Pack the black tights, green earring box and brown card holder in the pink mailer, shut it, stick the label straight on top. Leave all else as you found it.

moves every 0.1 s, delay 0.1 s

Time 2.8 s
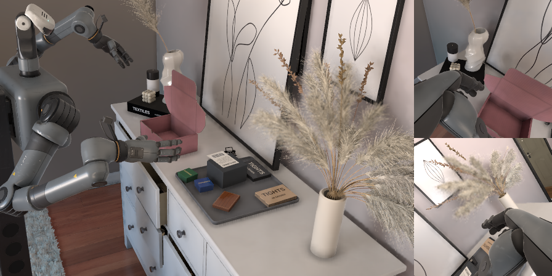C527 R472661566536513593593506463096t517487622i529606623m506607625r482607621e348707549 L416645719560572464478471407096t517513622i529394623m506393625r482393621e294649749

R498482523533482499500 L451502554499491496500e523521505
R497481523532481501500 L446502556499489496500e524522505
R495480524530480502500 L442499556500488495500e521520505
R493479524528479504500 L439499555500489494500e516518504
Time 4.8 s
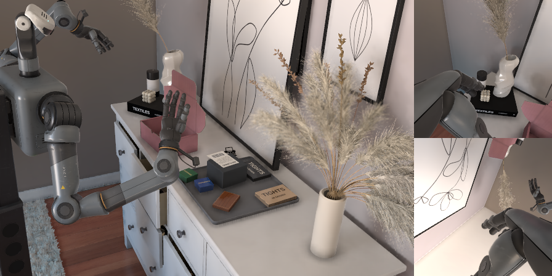C527 R487636589535408515466503594096t517487622i529606623m506607625r482607621e385715553 L394641745560579485484494402096t517513622i529394623m506393625r482393621e275661741

R470472526498467520500
R469474528496468521500
R468476529495469522500
R469479530496471524500
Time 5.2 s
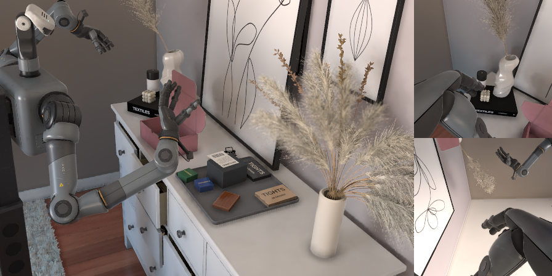C527 R489633596560429537435483574096t517487622i529606623m506607625r482607621e386705540 L394641745560579485484493402096t517513622i529394623m506393625r482393621e275661741

R469483532497472527500
R470487533499474528500
R470490534500476529500
R472495536499478530500
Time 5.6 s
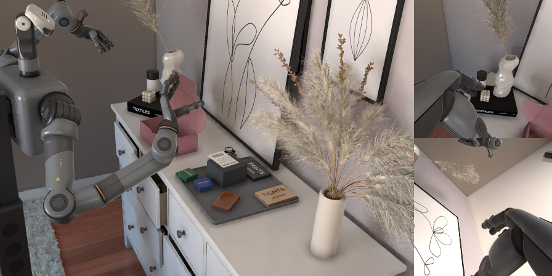C527 R490635603573463557433449554096t517487622i529606623m506607625r482607621e386695531 L394641745560579485484494402096t517513622i529394623m506393625r482393621e275661741

R474500539497481529500
R476508546494485526500
R478516553490489525500
R481522557487494524500
